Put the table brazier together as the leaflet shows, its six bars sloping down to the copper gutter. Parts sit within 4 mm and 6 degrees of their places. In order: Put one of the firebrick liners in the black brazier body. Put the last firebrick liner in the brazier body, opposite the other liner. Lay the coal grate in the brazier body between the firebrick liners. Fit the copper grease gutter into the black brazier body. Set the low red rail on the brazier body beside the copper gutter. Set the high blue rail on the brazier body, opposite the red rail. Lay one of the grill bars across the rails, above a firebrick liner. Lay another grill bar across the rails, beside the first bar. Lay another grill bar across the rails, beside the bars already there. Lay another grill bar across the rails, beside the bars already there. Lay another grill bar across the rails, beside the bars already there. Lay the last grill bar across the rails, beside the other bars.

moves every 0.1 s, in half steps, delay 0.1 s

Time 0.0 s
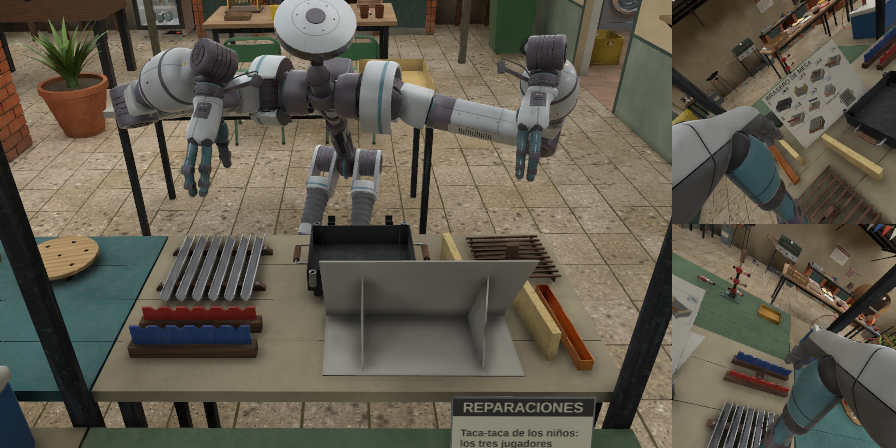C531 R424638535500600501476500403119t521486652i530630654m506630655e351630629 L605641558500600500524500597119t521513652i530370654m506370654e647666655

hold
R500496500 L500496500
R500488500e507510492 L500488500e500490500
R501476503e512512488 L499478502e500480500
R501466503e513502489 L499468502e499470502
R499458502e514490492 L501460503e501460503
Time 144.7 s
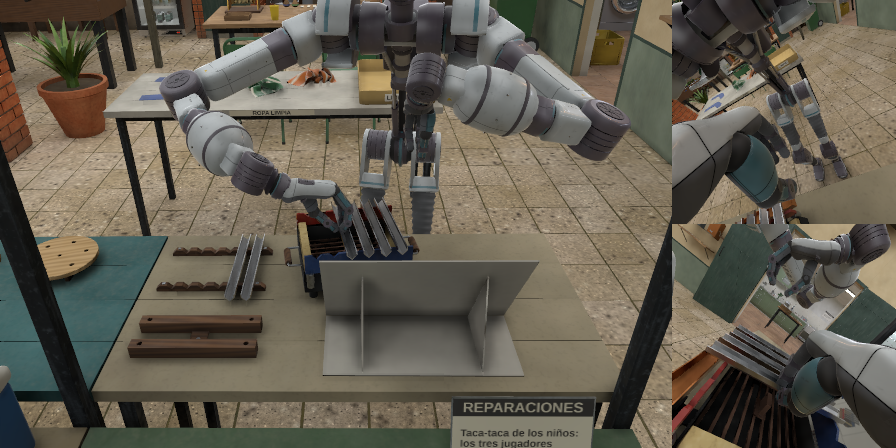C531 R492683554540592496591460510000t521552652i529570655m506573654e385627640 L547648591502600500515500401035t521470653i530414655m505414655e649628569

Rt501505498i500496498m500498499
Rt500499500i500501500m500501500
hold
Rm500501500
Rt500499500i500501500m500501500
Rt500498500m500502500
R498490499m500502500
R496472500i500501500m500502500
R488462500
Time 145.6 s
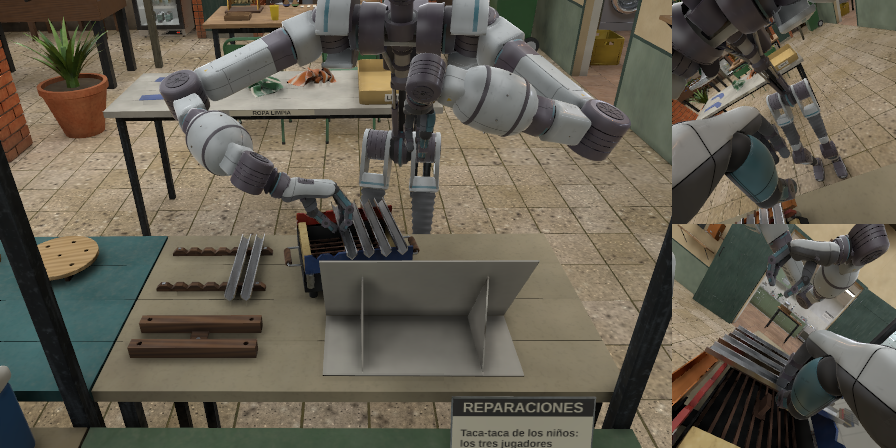C531 R492681554540592496591460510004t521549652i530573655m506576654e384626640 L547648591502600500515500401035t521470653i530414655m505414655e649628569

R485466502t500498500e491478506
R469478505t500496501m500499501e489478514
R449488507t500495501
R422502509t500496501m500498500
R399512511502502501500t500497501
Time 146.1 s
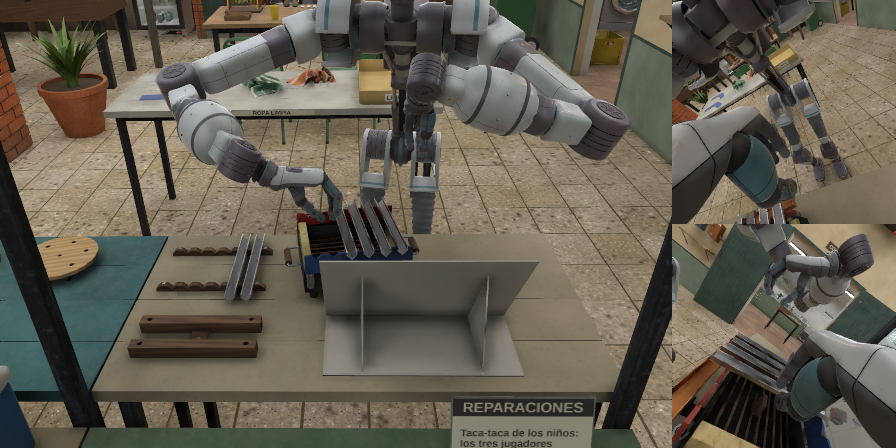C531 R481676556540592496591460510009t521545653i530573655m506575655e381622646 L548648591502600500515500401035t521470653i530414655m505414655e649628570

R384522514503502499500e477486549
R375532513504504500500m499499500e481484547
R374542510506506501500e486492538
R375544506506506501500e491498530
R379558503507504500500e498508515
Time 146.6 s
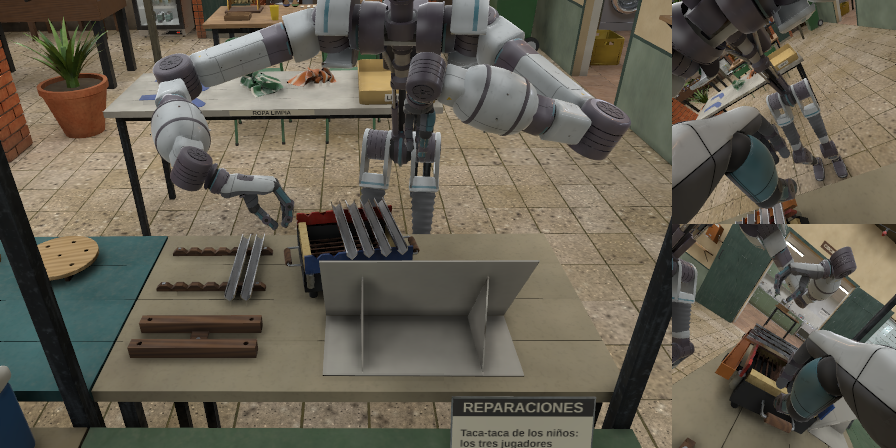C531 R449684558540591498591460504010t521543653i530573655m505573654e376620657 L547648591502600500515500401035t521470653i530414655m505414655e649628570

R383564497505504499500e502512504
R396568493504504500500
R414570492505504503500
R440562491
R465556493
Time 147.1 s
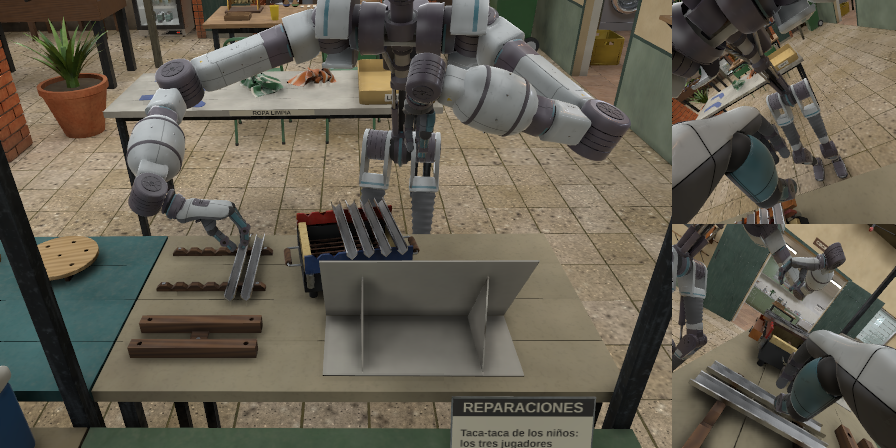C531 R424701557541591500591459500010t521543653i530573655m505573654e378625656 L547648591502600500515500401035t521470653i530414655m505414655e649628569

R484538495
R497518498
hold
hold
R500500500
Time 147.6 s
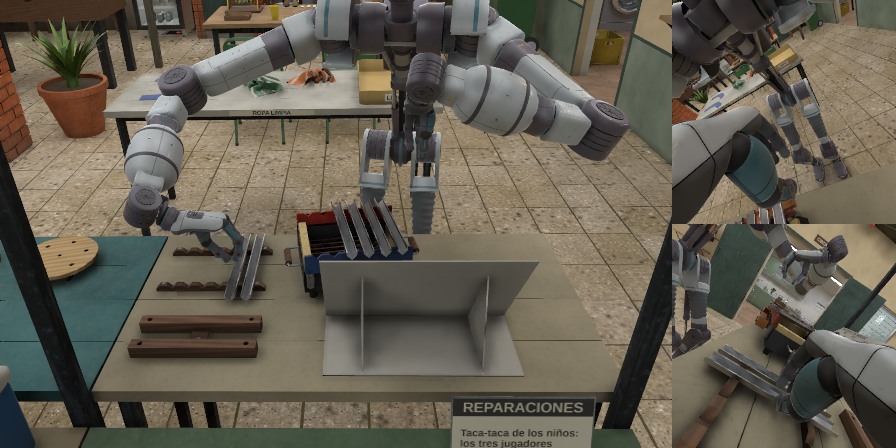C531 R422706557540591500591460500010t521543653i530573655m505573654e379627654 L547648591502600500515500401035t521470653i530414655m505414655e649628569

R498508499
R498518499
R500524500e505506491
R500524500e504504493
R500520500
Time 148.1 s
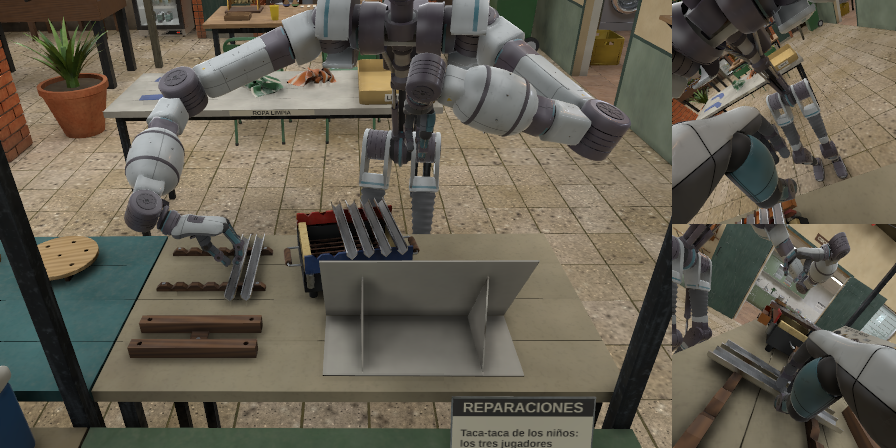C531 R422710556540591500591460500010t521543653i530573655m505573654e380628653 L547648591502600500515500401035t521470653i530414655m505414655e649628570

R502516501
R500508500
hold
Rm501499500
hold
Rt500502500i500498500m500499500
R500504500t500506500i500499500
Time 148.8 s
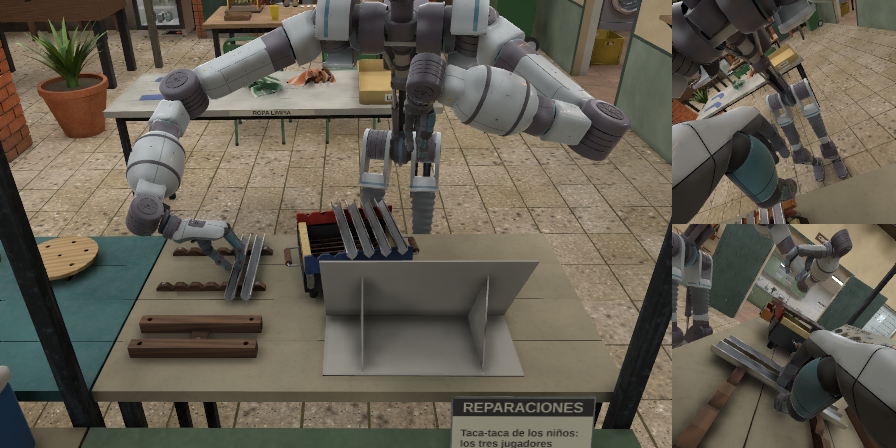C531 R422712557540592500592460500011t521543653i530574655m506574655e381629652 L547648591502600500515500401035t521470653i530414655m505414655e649628570

R500506500
Rt500505500
Rt501501499i500496499m500499499
Rt501506498i500493498m500497499
Rt501511495i500489496m500495498
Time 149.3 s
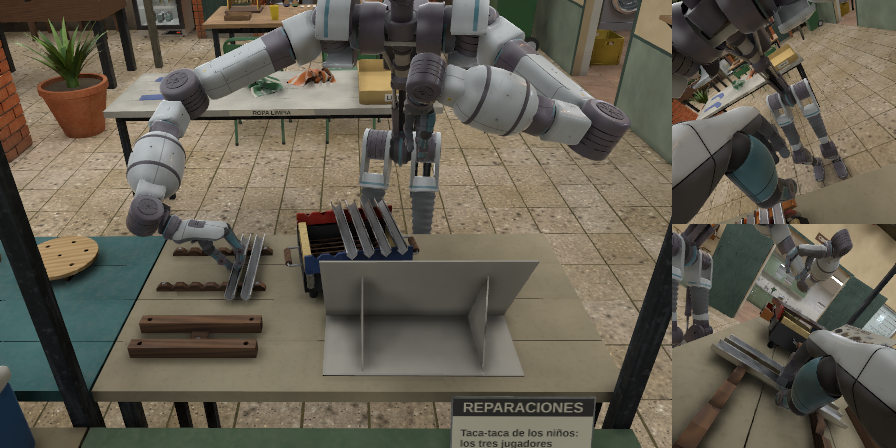C531 R422713557540591500591460500004t521549653i530573655m506574654e381630652 L547648591502600500515500401035t521470653i530414655m505414655e649628570

Rt502514495i500487496m500494498
Ri500488496
Rt501511496m501495498
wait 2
R497498501
R497480501
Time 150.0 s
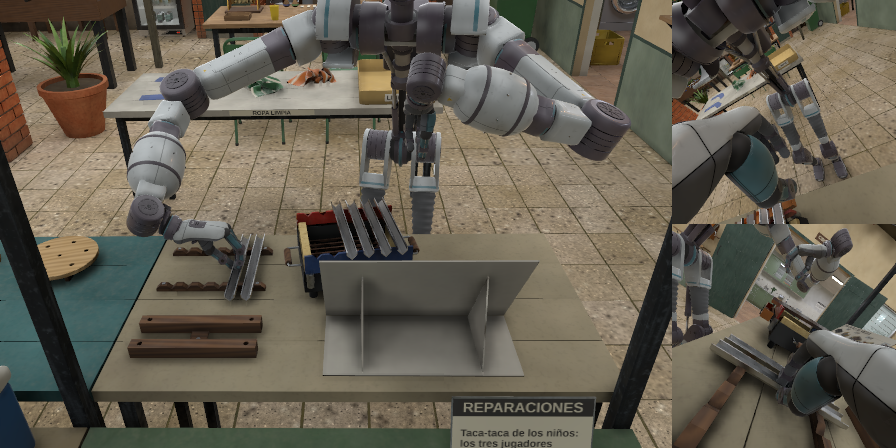C531 R422713556540591500591460500000t522553651i530571655m506572654e381630652 L548648591502600500515500401035t521470653i530414655m505414655e649628570

R500456500
R511432497498498499500
R526420495498494499500e489466507
R551412489497492501500e491466499
R575410485497492501500e494472494
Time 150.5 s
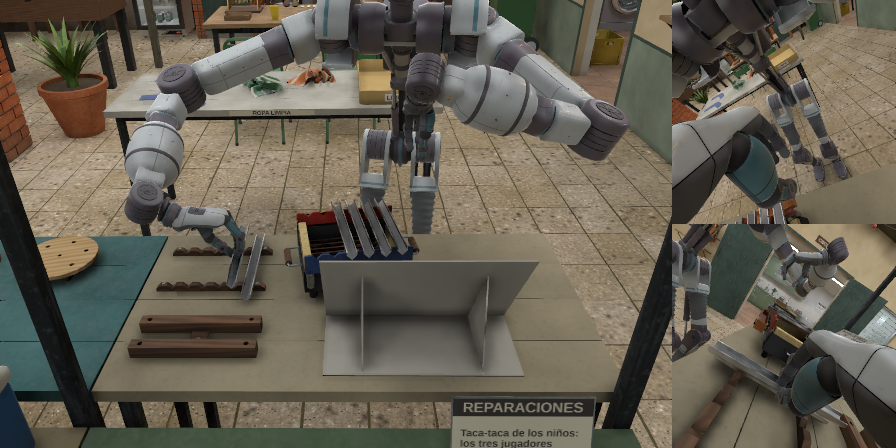C531 R426698556540592500592460502000t522553652i530570654m506572654e378623654 L547648591502600500515500401035t521470653i530414655m505414655e649628570

R594414487496490500500e497480489
R605416489496490500500e500482481
R616424491497490498500e505488473
R624438493497490498500e511496467
R626458497497490498500e516504463
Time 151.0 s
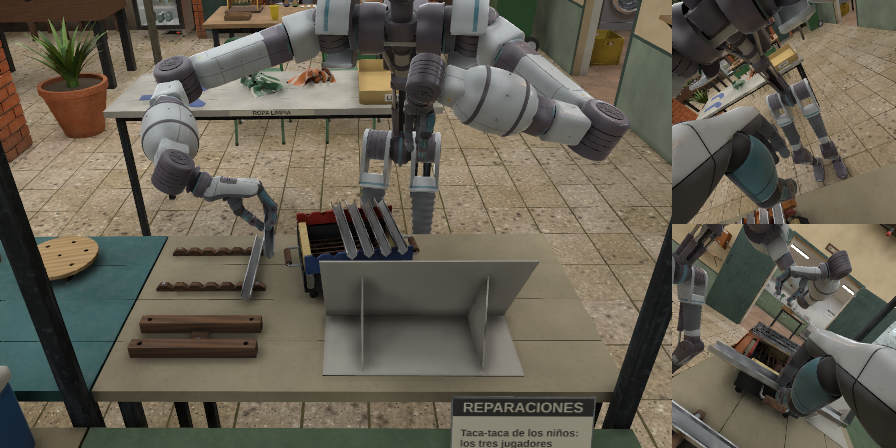C531 R452677553539592500591461512000t522553652i530570654m506572654e379619649 L547648591502600500515500401035t521470653i530414655m505414655e649628569

R621476497497492498500e518510459
R604496498e517514464
R583510499e516516470
R552516499
R531524500
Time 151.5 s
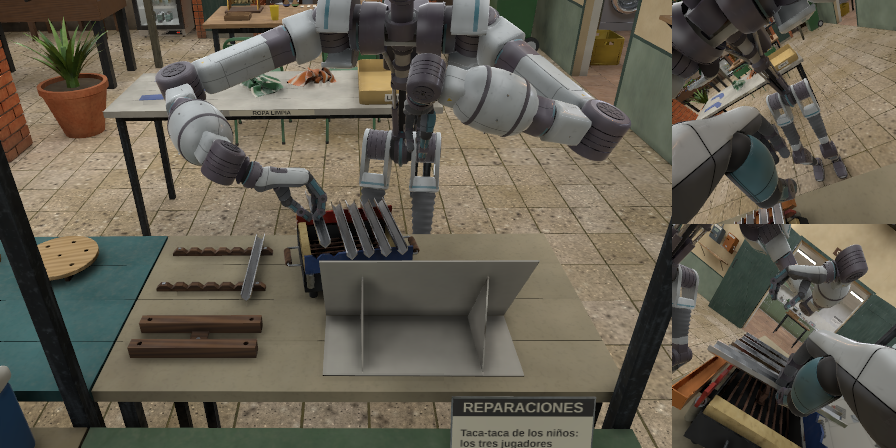C531 R479674552539592501591461517000t522553652i530570654m506572654e383622640 L548648591502600500515500401035t521470653i530414655m505414655e649628569

R512518500
hold
Rt502512495i499490496
hold
hold
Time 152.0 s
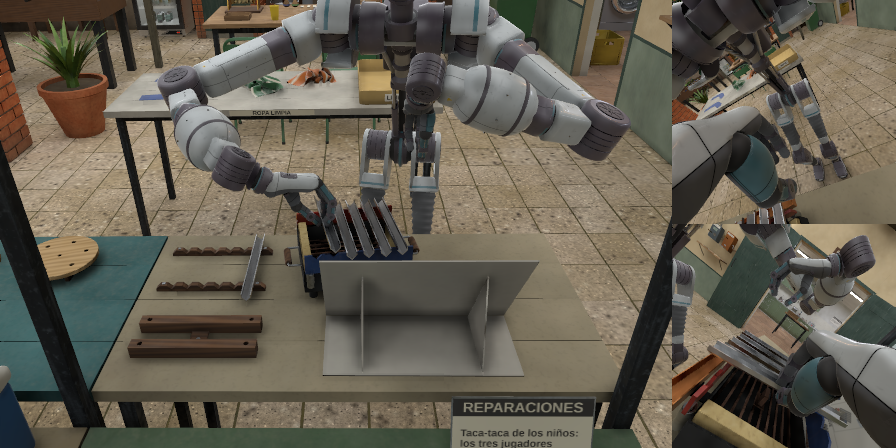C531 R482677553540592500591461517000t522552652i530570654m506571654e384623639 L547648591502600500515500401035t521470653i530414655m505414655e649628569

R502508501500502500500
R502518501500504500500
R502522501
R500520500501502498500
R500516500
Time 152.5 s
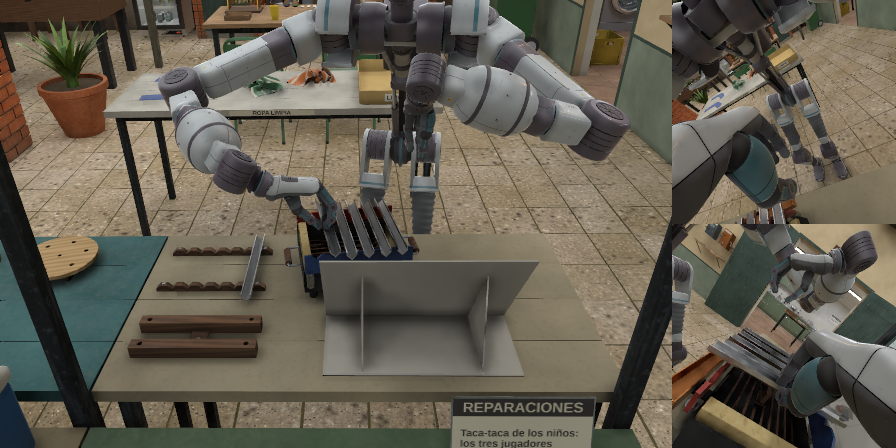C531 R482681553540592500591461515000t522552652i530569654m506571654e384625640 L547648591502600500515500401035t521470653i530414655m505414655e649628570

R500512500
R502504501
hold
hold
hold
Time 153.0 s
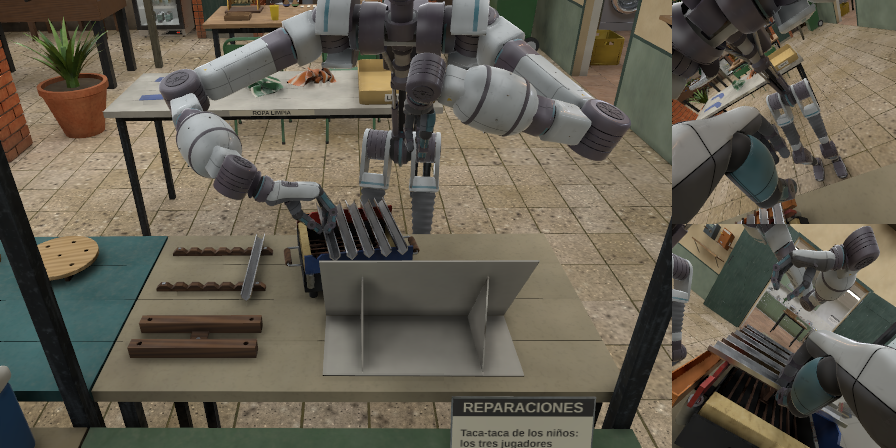C531 R482683553540592500591460514000t522552652i530570654m506571654e384626640 L547648591502600500515500401035t521470653i530414655m505414655e649628570

R500500500t501506498i500495498m500498499
Rt500499500i500499500m500499500
Ri500501500m500501500
hold
Rt500499500i500501500m500502500
Rm500502500
R498492499t500499500i500501500m500502500
R494474499m500502500
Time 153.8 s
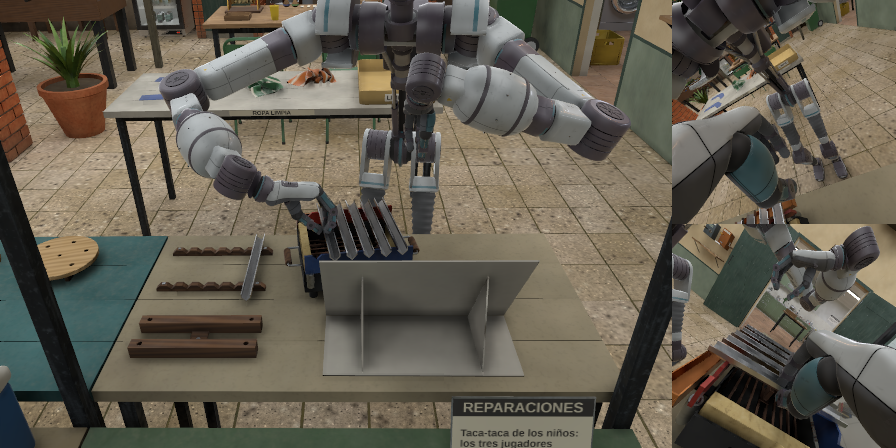C531 R482683553540592500591460514002t522550652i530572655m506573654e384626640 L547648591502600500515500401035t521470653i530414655m505414655e649628570

R491464499i500500499e492478502
R487466502t500499500m500499500
R476478504t500496501
R461490507t500495501
R438504509502502501500t500495501i500501501
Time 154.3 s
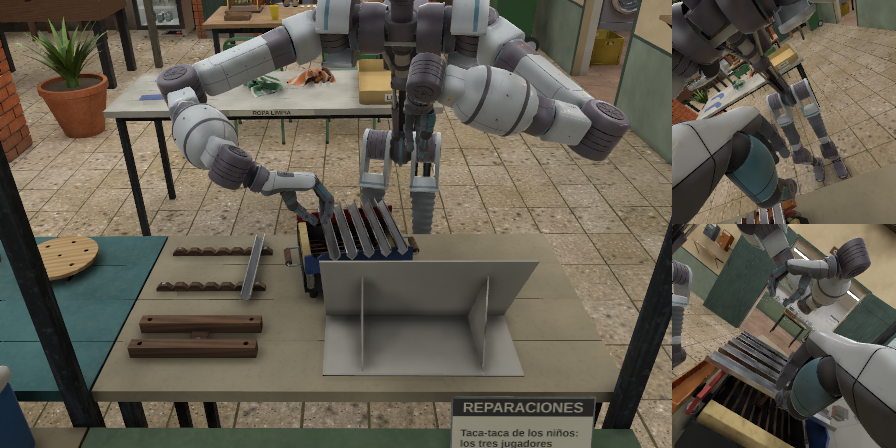C531 R478676553540592500591460514005t522547652i530572654m506574654e382622643 L548648591502600500515500401035t521470653i530414655m505414655e649628569

R417518513502504501500e483490539
R400534514504506500500m500500501e483490543
R388548511504510500500e484496542
R385562508505512499500t500499500e489506538
R389570502506512501500e494510529
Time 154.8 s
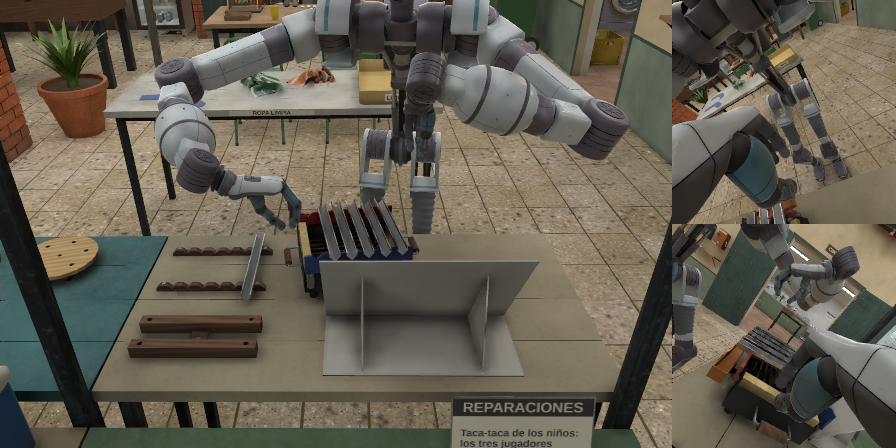C531 R454684556540592500591460508009t522544653i530573655m506574655e378621653 L547648591502600500515500401035t521470653i530414655m505414655e649628570

R402572499504510500500e501512514
R421576503504508500500
R445570502503506502500
R468558502
R487540499
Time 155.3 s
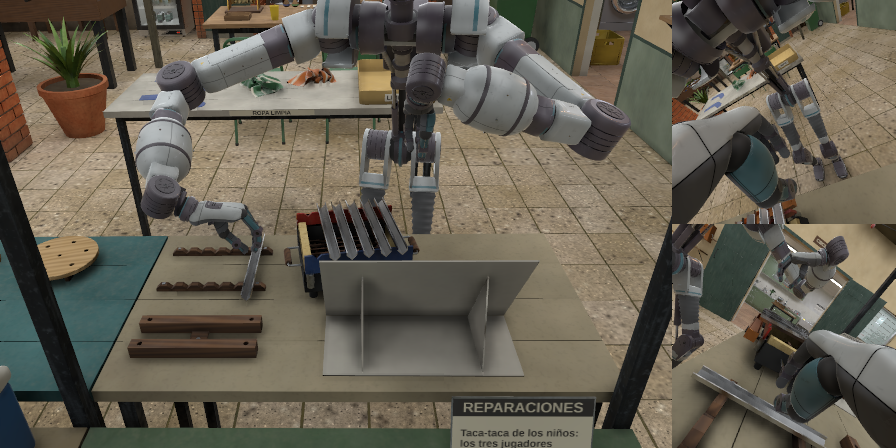C531 R433702556541591500591459499010t521543653i530573655m506573655e379626655 L547648591502600500515500401035t521470653i530414655m505414655e649628570

hold
hold
hold
R499500502
hold
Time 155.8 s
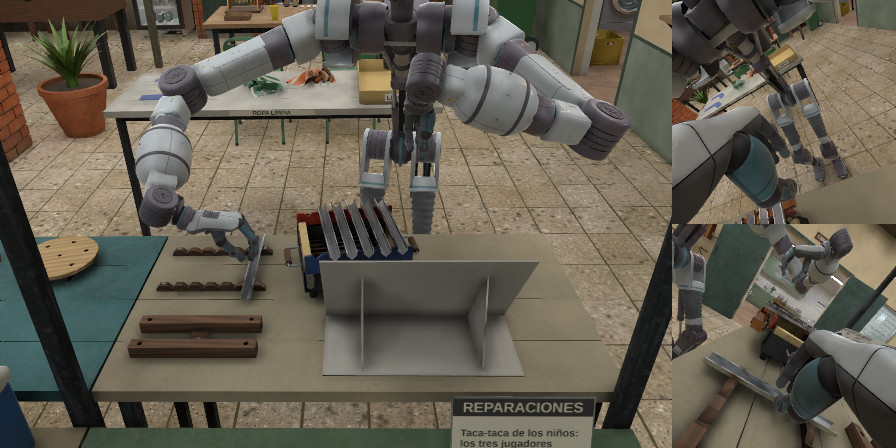C531 R432706556540592500592460499010t521543653i530573655m506573655e379627654 L547648591502600500515500401035t521470653i530414655m505414655e649628570

hold
hold
hold
R502510501498500499500
R502520501497502501500
R502526501497502501500
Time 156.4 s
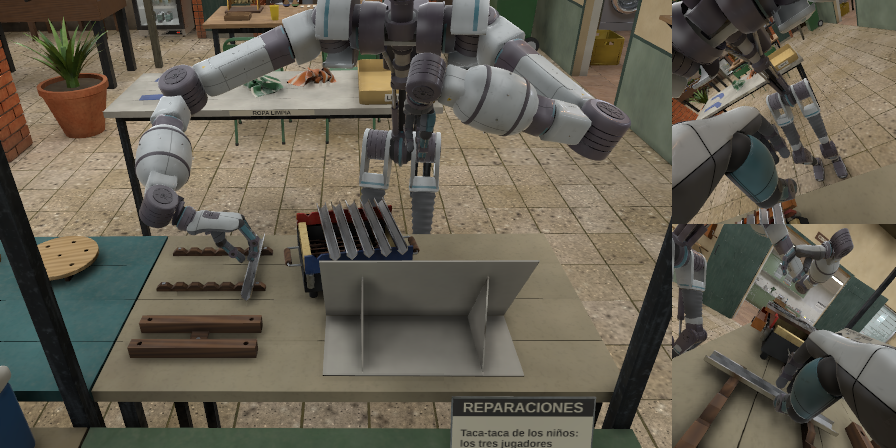C531 R432708557540592499592460499010t521543653i530573655m506573655e380628655 L547648591502600500515500401035t521470653i530414655m505414655e649628570

R502524501
R502522501e503504495
R500516500
R498508499
hold
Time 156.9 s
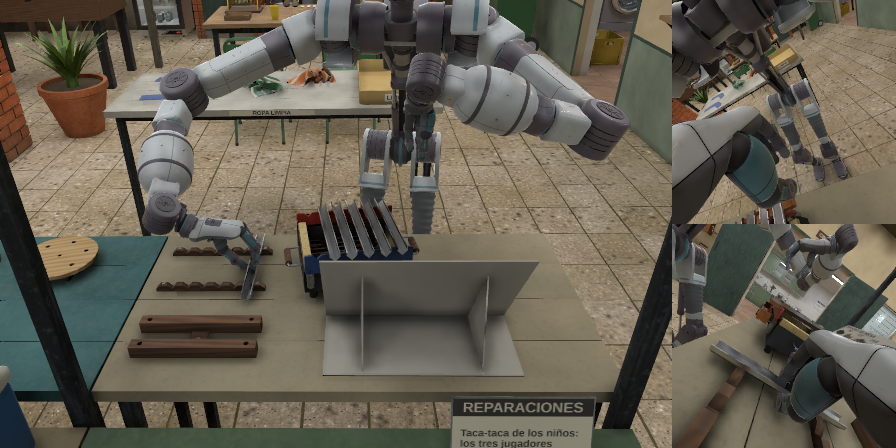C531 R432712557540592498592460499010t521543653i530573655m506574655e380630654 L547648591502600500515500401035t521470653i530414655m505414655e649628570

hold
Rm499500499
Rt500501500m499499499
R500504500t500504501i500499500m500499500
R500506500t500504500m501500500
Rt500505500
Rt500505500
Rt500504500
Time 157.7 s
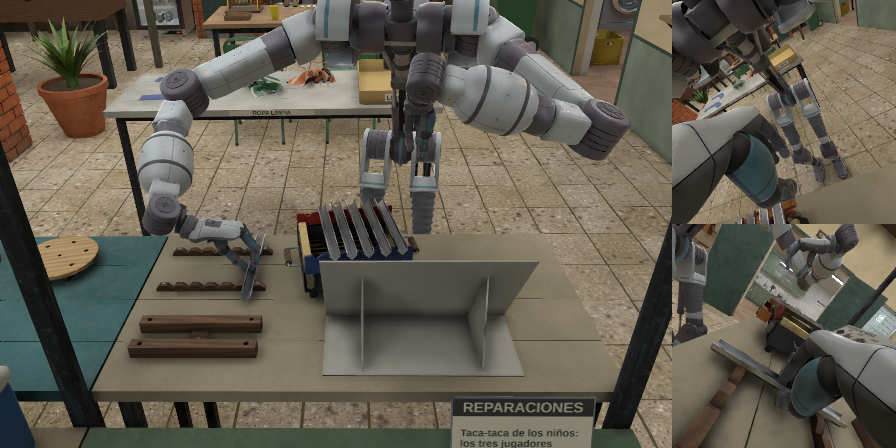C531 R432713557540592498592460499006t522548653i530574655m506574654e380630654 L547648591502600500515500401035t521470653i530414655m505414655e649628570

Rt500501499i500497499
Rt500505497i499493498m500498499
Rt501510496i499489497m500496499
Rt501513495i499487496m500495498
hold
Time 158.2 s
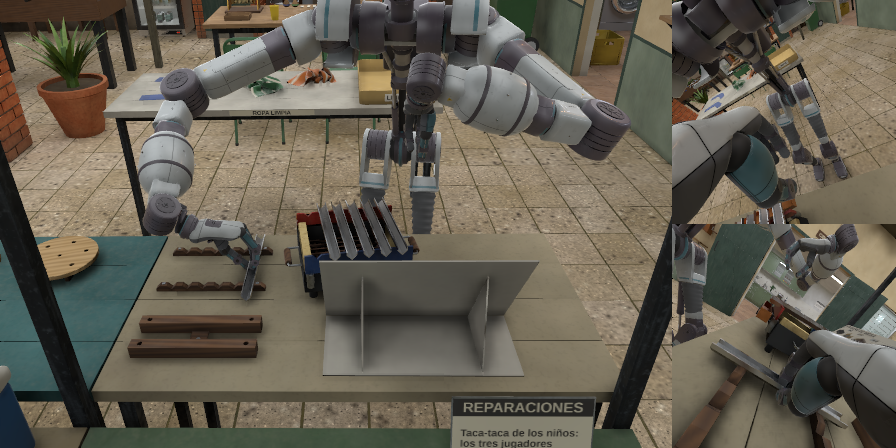C531 R432713557540592498592460499000t522553651i529571655m506572654e380630654 L548648591502600500515500401035t521470653i530414655m505414655e649628570

hold
R500500500
R500482500
R501458498
R511432490
R525420485498496499500e491470495
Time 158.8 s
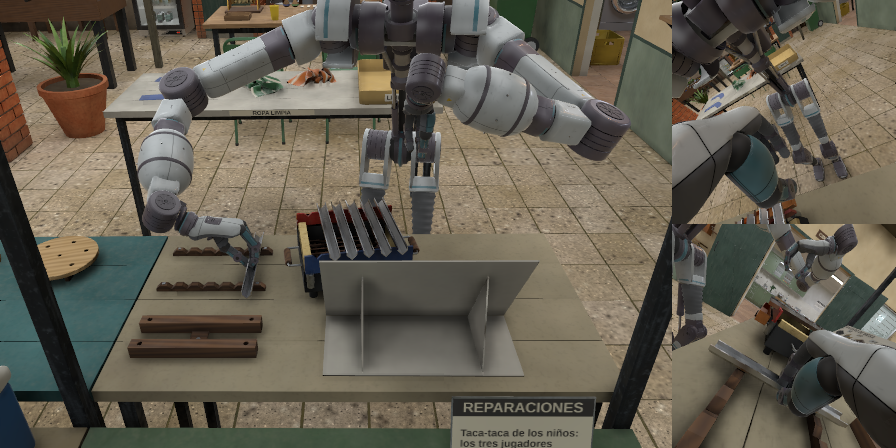C531 R432707556540592498592460499000t521553651i529570655m506572654e379627655 L547648591502600500515500401035t521470653i530414655m505414655e649628570

R549410481498492499500e496470484
R569406479497488501500e500474477
R588406486496484500500e502480473
R598416496496482500500e504486470
R602430499496484500500e508492467
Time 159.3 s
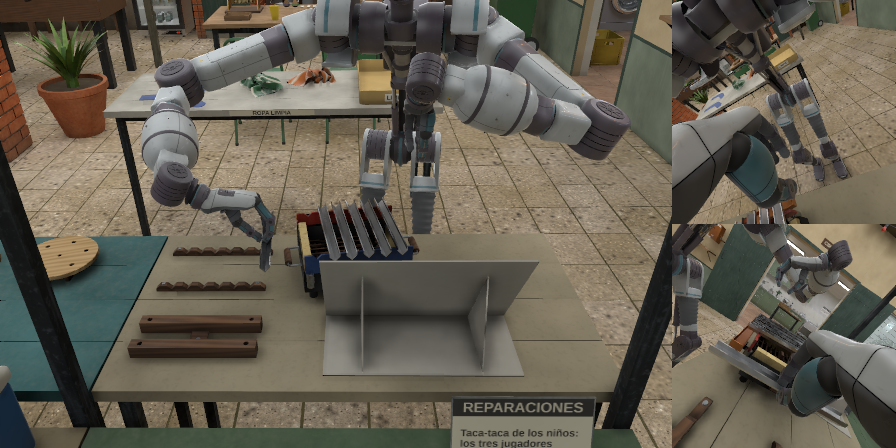C531 R449685552539592499592461509000t521553651i529570655m506572654e379621649 L547648591502600500515500401035t521470653i530414655m505414655e649628569

R595446494496488500500e512496465
R580472495e514504469
R564490495e513508475
R543506495e510510483
R524516498e506510490
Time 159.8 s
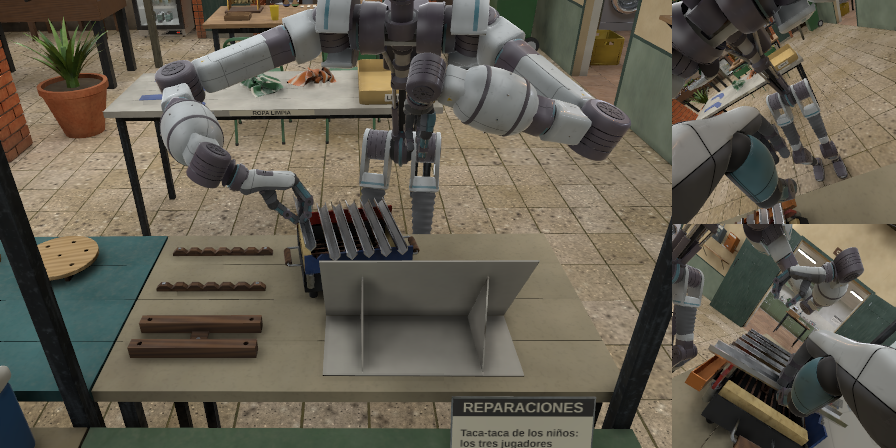C531 R471675551539592500591462517000t521553651i529570655m506572654e382621642 L547648591502600500515500401035t521470653i530414655m505414655e649628570

R507512500
hold
R500498500
hold
hold
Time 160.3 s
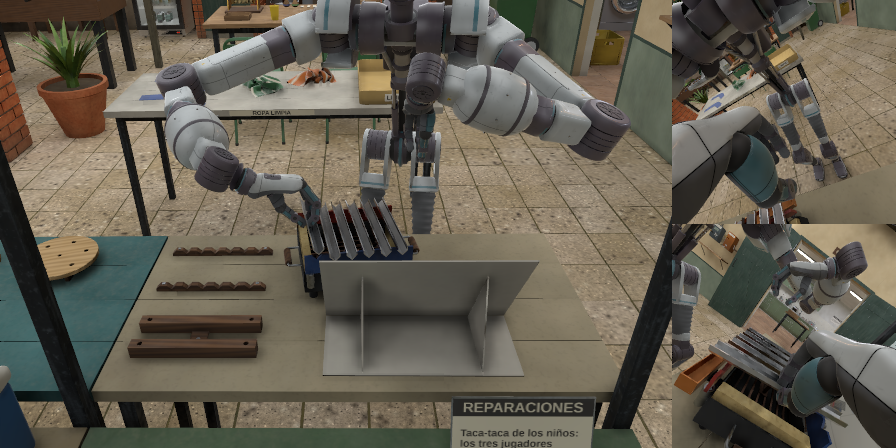C531 R472678551539592500591461516000t521553651i529570655m506572654e382622642 L547648591502600500515500401035t521470653i530414655m505414655e649628569

hold
R497508501501502498500
R497518501501504498500
R499524502501504498500
R499520502
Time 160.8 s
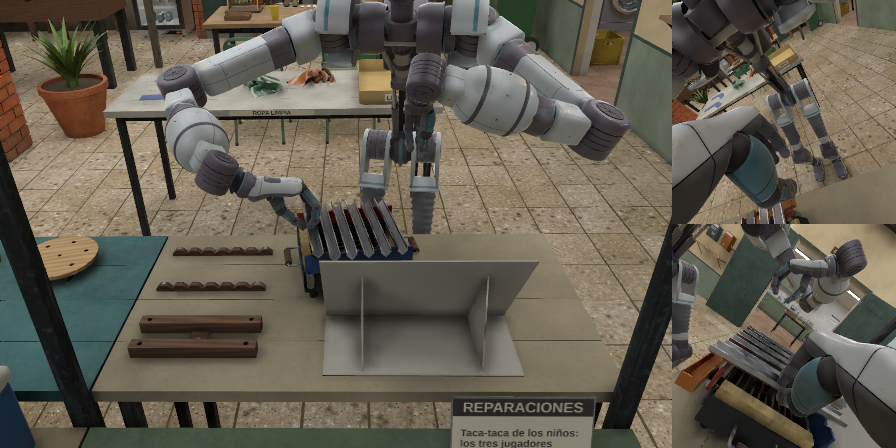C531 R472681551540592500591460514000t521553651i529570655m506572654e383624642 L547648591502600500515500401035t521470653i530414655m505414655e649628570

R500516500
R500510500
R502506501
hold
hold
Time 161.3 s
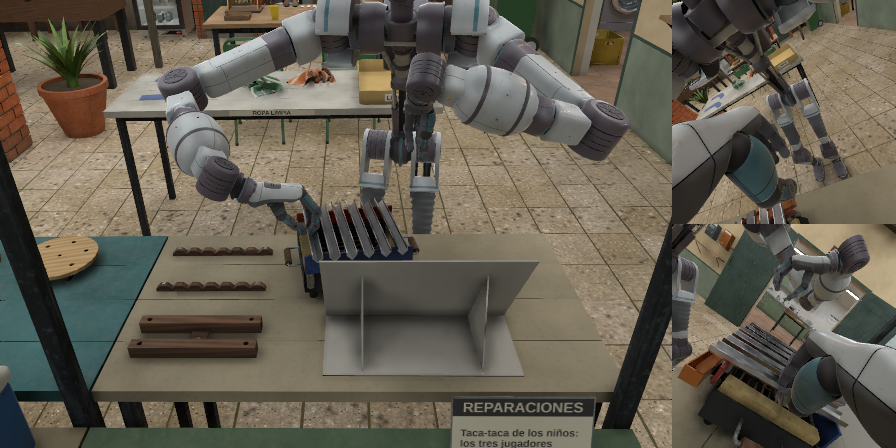C531 R472683551540592500591460514000t521553651i529570655m506572654e383625643 L547648591502600500515500401035t521470653i530414655m505414655e649628570

hold
Rt501506498i500495498m500498499
Rt500499500i500499500m500499500
Ri500501500m500501500
hold
R500502500t500499500i500501500m500502500
Rm500502500
Rm500502500
Rt500499500i500500499m500502500
R498492499m500502500
R496474500m500503501
